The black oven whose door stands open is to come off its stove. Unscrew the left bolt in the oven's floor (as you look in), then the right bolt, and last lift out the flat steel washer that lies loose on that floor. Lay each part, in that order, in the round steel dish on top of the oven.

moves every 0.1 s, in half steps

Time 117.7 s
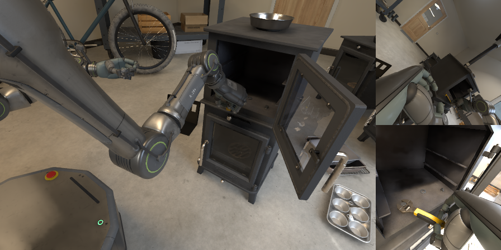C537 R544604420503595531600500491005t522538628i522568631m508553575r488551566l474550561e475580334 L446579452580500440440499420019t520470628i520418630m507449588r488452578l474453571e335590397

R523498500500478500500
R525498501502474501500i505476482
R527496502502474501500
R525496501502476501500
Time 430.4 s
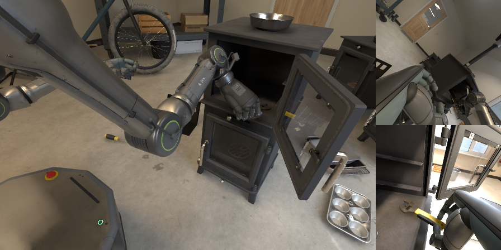C537 R558603407528593524564500423006t523536629i522567630m508553575r488551567l474550561e482573343 L446579452580500440440499420019t520470628i520418630m507449588r488452578l474453571e335590397

R521498472499478497500
R525498469498476499500
R521500472500482500500
R517500479
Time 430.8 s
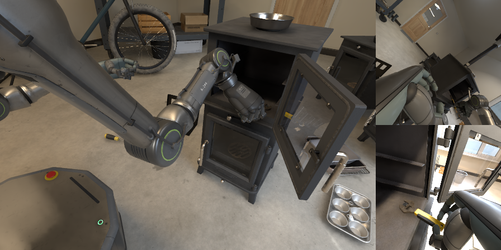C537 R560603404525593527573500431006t523535630i522566629m508553575r488551567l474550561e482575337 L446579452580500440440499420019t520470628i520418630m507449588r488452578l474453571e335590397

hold
hold
R505500491
hold
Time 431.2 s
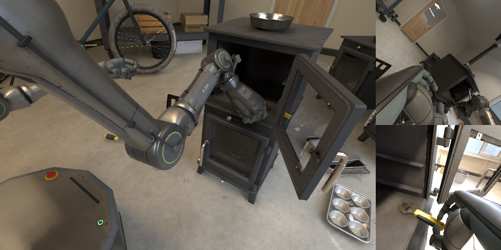C537 R561603403525593528573501432006t522536630i522566629m508553575r488551567l474550561e483575336 L446579452580500440440499420019t520470628i520418630m507449588r488452578l474453571e335590397

R508500490499496497500 L498498499
R512500485499490497500
R518500481500484500500
R519500479500480500500
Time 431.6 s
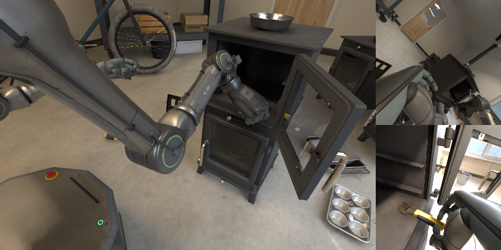C537 R562603402524593529577500436006t522536629i522566629m508553575r488551567l474550561e484576333 L446579452580500440440499420019t520470628i520418630m507449588r488452578l474453571e335590397

R517500483500482500500
R511500487
hold
hold
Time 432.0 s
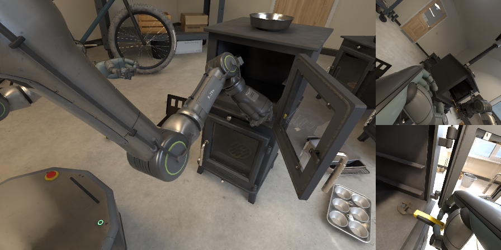C537 R564603400522593530581500441006t522536629i522566629m508553575r488551567l474550561e486576329 L446579452580500440440499420019t520470628i520418630m507449588r488452578l474453571e335590397

hold
R495500502500508500500
R488500508500516500500
R482500514500522500500
R478500517500522500500
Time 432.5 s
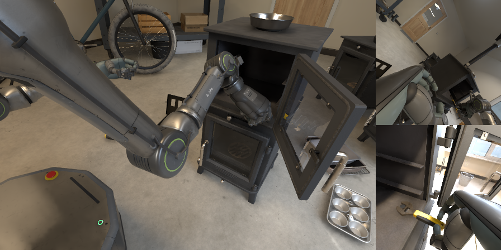C537 R563603401524593529577500437006t522536629i522567629m508553575r488551567l474550561e485576332 L446579452580500440440499420019t520470628i520418630m507449588r488452578l474453571e335590397

R484498513500516500500
hold
hold
hold
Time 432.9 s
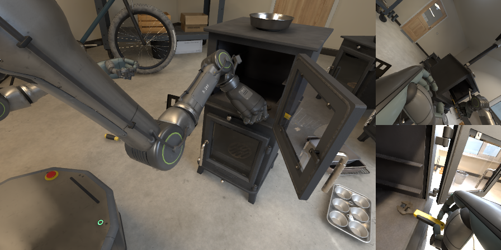C537 R561603402526593527573500431006t522536629i522567630m508553575r488551567l474550561e483576336 L446579452580500440440499420019t520470628i520418630m507449588r488452578l474453571e335590397

hold
L498498499
Rt502521489i503483489
Rt501507497i501494497
Rt500499500i499500500
Ri499501500
Rt500499500i500501500
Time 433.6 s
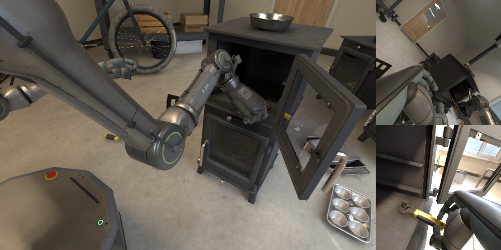C537 R561603402526593527573500431007t522535629i522568630m508553575r488551567l474550561e483575336 L446579452580500440440499420019t520470628i520418630m507449588r488452578l474453571e335590397

Rt500499500i500501500
Rt500496500i500503500
Rt499494499i499510499m500499504r500499502l500498502
Rt499494500i499511500m500499507r500496504l500499504
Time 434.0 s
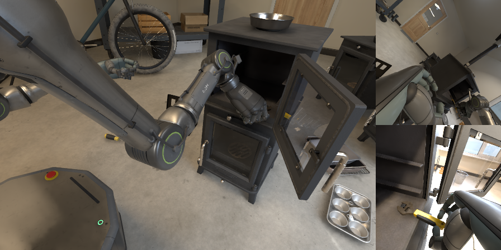C537 R561603402526593527573500431013t522531629i522572630m508553576r488551567l474549561e483575336 L446579452580500440440499420019t520470628i520418630m507449588r488452578l474453571e335590397

Rt499498499i499508500m500500507r500498507l501497505
Rt499502499m499500507r500499504l501499506
Rm499499506r500500503
Rm500499505r500500502l500501503
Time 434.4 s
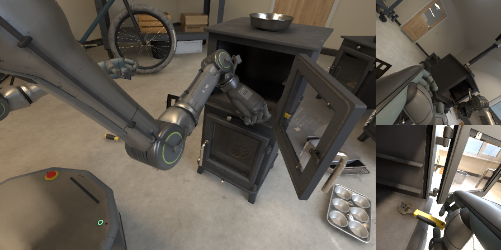C537 R561603402526593527573500431018t520531628i521580630m507552585r488548573l474547568e483575336 L446579452580500440440499420019t520470628i520418630m507449588r488452578l474453571e335590397

Rt500501500m500500503r500500502l500500502
Rr500500502
Rr500500502l501500501
Rr500500503l501500501
R502496505501504498500
R510496512503510497500
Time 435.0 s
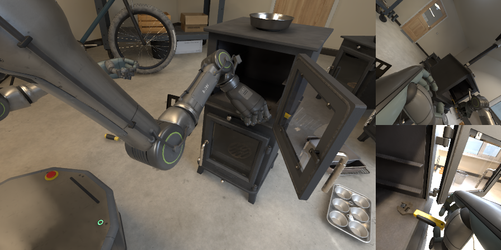C537 R561603402526593527572500431017t520532628i521580630m507552588r488548578l475547570e483575336 L446579452580500440440499420019t520470628i520418630m507449588r488452578l474453571e335590397

R517496522504514495500
R522496527507518494500
R522498527507518494500
R524496528507518494500
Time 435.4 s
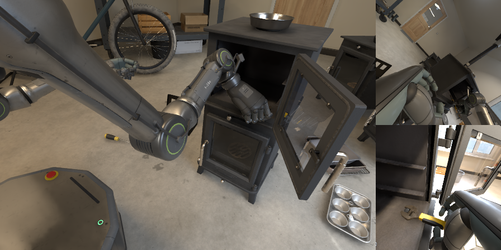C537 R565603407531591527566500425017t520532628i521580630m507552588r488548578l475547571e485572341 L446579452580500440440499420019t520470628i520418630m507449588r488452578l474453571e335590397

R522498526504516495500
R519498522503512497500
R513502516
R507500509501504498500
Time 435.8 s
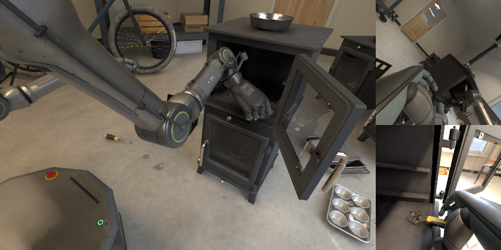C537 R568603410535590527560500420017t520532628i521580630m507552588r488548578l475547571e487569346 L446579452580500440440499420019t520470628i520418630m507449588r488452578l474453571e335590397

hold
hold
hold
Rt500502500i500498500
Rt500505500i500495500
